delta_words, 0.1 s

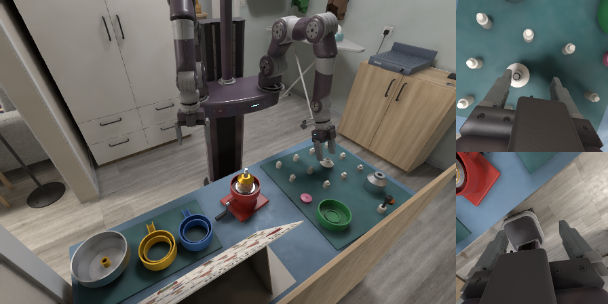R -137 529 706, 1 99 -14, -100 0 -8, 94. L 418 653 758, 23 91 -34, -83 0 -56, 70. Base. Camera 740, -1 64 77, 100 1 0

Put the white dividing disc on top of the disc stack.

R right 0 tipaway 0 L right 28 down 32 away 12 ccw 4 B500500500
